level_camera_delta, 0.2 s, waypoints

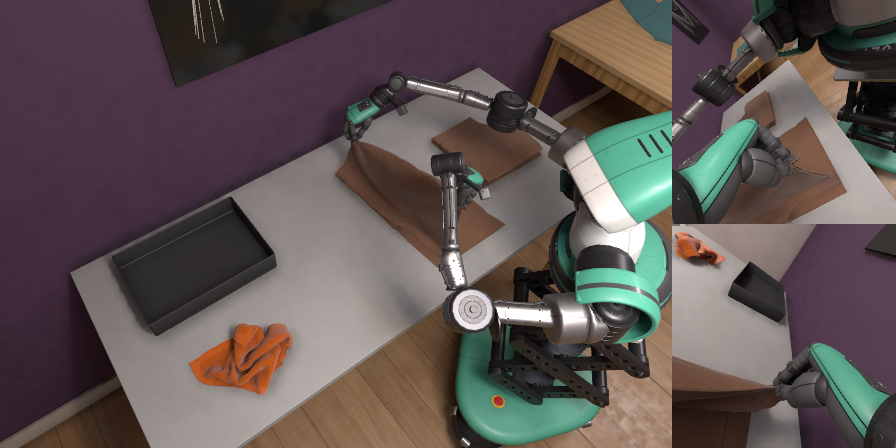R 56 1115 1168, -14 99 -6, -94 -15 -30, 0, tips 13 41 125, 22 50 126, 5 52 126, -12 47 122, -27 49 109. L 333 1031 839, -4 100 -3, -76 -5 -64, 0, tips 13 -38 125, 22 -49 125, 3 -49 127, -13 -48 122, -28 -49 109. Base. Camera 1279, 0 80 60, 100 0 0

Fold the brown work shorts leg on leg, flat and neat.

R488489492500502502500t508545473i495474486m501486492r500500500l500500500 L482485487500500500501t509455473i496525486m502515491r500500500l500499500 B500500500
